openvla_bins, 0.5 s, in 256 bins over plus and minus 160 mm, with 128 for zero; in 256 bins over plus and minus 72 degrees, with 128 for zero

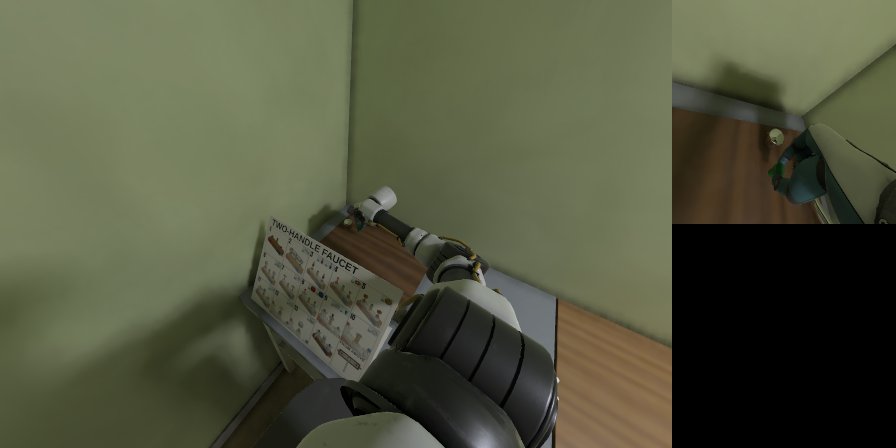R 97 5 922, 1 74 68, -38 -62 68, 5, tips 15 32 124, 16 61 125, 6 44 70, -10 40 62, -21 40 55. Base. Head -48 42. Camera 689, 0 -74 -67

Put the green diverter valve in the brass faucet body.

74 115 80 128 91 94 0 128 128 128 128 128 128 128 128 124 128 129 125 127 128 126 128 128 128 128 128
